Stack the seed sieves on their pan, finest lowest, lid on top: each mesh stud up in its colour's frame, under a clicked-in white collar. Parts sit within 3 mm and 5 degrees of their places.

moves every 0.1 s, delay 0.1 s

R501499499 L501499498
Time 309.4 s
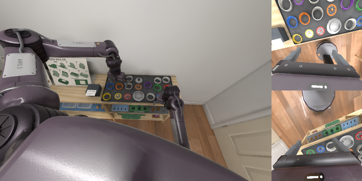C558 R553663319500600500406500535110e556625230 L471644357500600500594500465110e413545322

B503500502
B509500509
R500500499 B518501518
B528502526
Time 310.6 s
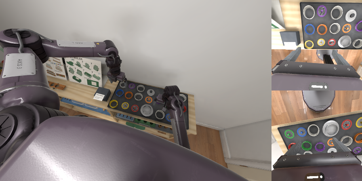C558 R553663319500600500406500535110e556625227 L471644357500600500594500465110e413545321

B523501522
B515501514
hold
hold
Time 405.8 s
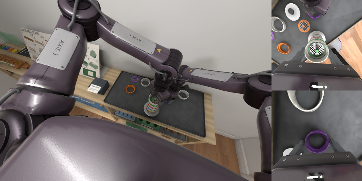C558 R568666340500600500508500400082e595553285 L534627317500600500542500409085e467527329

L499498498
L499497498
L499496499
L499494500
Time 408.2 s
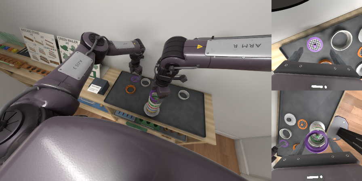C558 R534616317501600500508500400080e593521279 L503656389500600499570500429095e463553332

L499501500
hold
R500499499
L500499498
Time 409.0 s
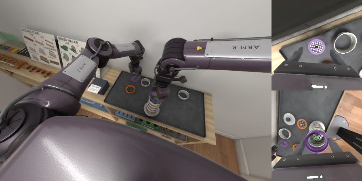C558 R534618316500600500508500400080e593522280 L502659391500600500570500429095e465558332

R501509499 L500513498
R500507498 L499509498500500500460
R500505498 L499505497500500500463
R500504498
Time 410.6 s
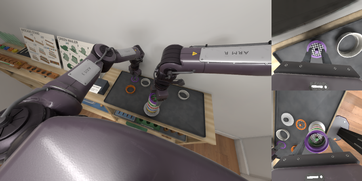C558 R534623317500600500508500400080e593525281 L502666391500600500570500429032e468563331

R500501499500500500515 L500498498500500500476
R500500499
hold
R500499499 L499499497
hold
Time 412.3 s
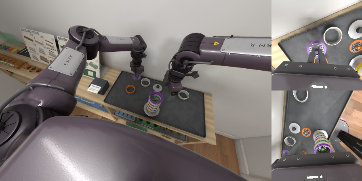C558 R552618324500600500508500400095e601523274 L507646380500600501569500427012e455547333

R543529518 L517464460499502501500
R542531518 L517465459499503501500e501475496
R541532517 L518466458499503500500e505469494
R540532516 L518468456499503500500e507471493
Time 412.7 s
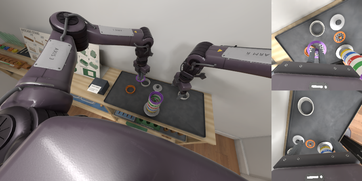C558 R571631333500600499508499400095e605530274 L514630363500600501566500425012e450537332

R539532516e500528507 L519470455499503500500e510474493
R539533516e499532508 L519473454499503500500e513475492
R538533516e496534509 L520477453500503500500e515479492
R532529514e492531509 L521484451500503500500e519481491
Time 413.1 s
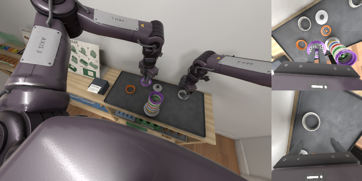C558 R589646341500600499508500400095e606541276 L522616344500600500562500422012e453524329

R526523511e490527509 L521490450499504500500e522486492
R516514506e492520507 L518495454499503500500e522494495
R507506502e495513504 L515498461500502500500
R501501501 L509500475500502500500
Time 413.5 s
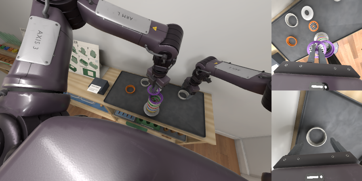C558 R601657346500600500508500400095e603551279 L531611323500600500558500419012e460517326

L504501488
R498499499 L501500496
hold
hold
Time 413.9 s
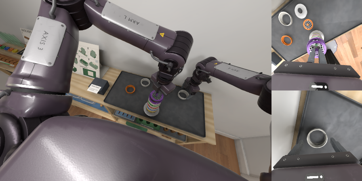C558 R602657346500600500508500400095e603553279 L534612317500600500557500418012e464518325

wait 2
L499500499
R498499499
L498501501
hold
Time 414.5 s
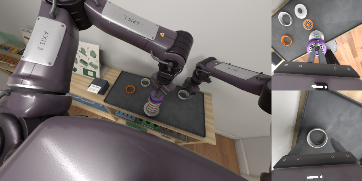C558 R601657346500600500508500400095e603552279 L534612317500600500557500418012e464518325

hold
hold
R499506498 L499505498
R499514498 L498511498
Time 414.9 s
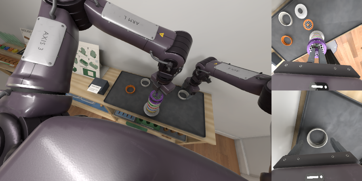C558 R601657346500600500508500400095e603552279 L534612317500600500557500418012e464518325

R499516498 L498512499
R499513499 L499510500
R499509499 L499508499
R499505499 L499506499
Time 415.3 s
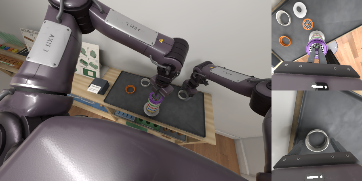C558 R601664346500600500508500400095e601557280 L534618317500600500557500418012e465520326

L499504499
L499503499
hold
hold
L498501499500500500510
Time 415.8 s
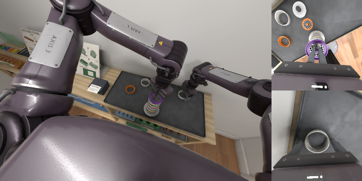C558 R601665346500600500508500400095e601558281 L534619317500600500557500418012e466522327

L498501499500500500508
hold
R499499498
hold
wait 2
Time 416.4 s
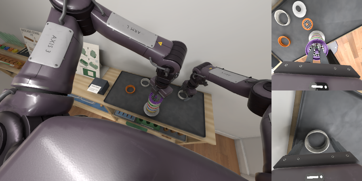C558 R601665346500600500508500400095e601558280 L534620317500600500557500418020e466522327

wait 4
L499499499
hold
hold
R499499499500500500476 L499492499500500500540
L498486501500500500540
L491485508500501499540
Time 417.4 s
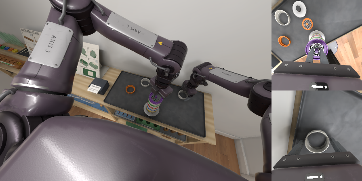C558 R601665346500600500508500400095e601558280 L534618317500600500557500418020e465521327

L482488516500502500540
L474490524500503500540e475493499
L469492529500503500540e471494499
L466497532500504500537e470498500
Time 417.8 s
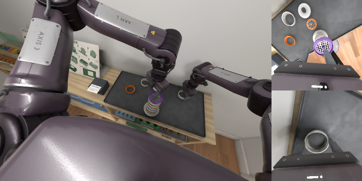C558 R601665346500600500508500400079e601558280 L527613324500600500554500416058e457518326

R499498498 L466504533500504500500e473502500
R499497498 L468514532500504500500
R499493498 L470524530500504500500
R496484497 L472534527501503500500
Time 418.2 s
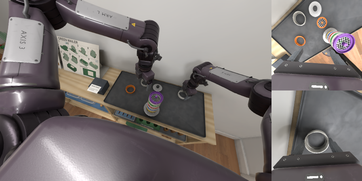C558 R601665346500600500508500400079e601557280 L513615338500600499549499413095e444519326

R492474495 L475540524501502500500
R485465493 L477543521500503500500
R479459489 L478545520500503500500e497531509
R473457487 L480545518501502500500e498532508
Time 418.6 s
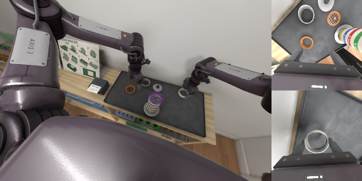C558 R598655344500600500508500400079e605551277 L502632349500600499545499411095e439528329

R469457485 L482543517501502500500e497533506
R467457484 L486538514e501531505
R466458484 L488531511501501500500e502520503
R464459484e494474499 L493519507
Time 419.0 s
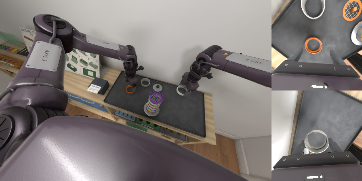C558 R585636339500600501508501400079e609540273 L494651357500600499542499409095e437541331

R462461483e489469501 L497508502
R461463482e486466501 L499502500
R459467480e483468501 L499500499500500500500
R456473480e482473502
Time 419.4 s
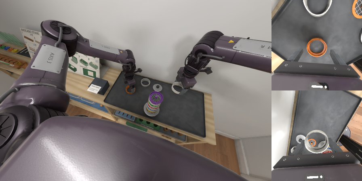C558 R569619332500600500508500400079e606527271 L492657360500600500542500409095e438544332

R454480479e483483505
R454489479
R455497479e480494511
R459502481e478492511
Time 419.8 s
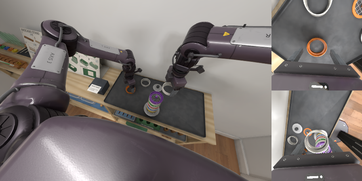C558 R549610323500600500508500400079e600518273 L492657360500600500542500409095e438544332

R466505484e481497511
R478504489e488501508
R490503494
hold
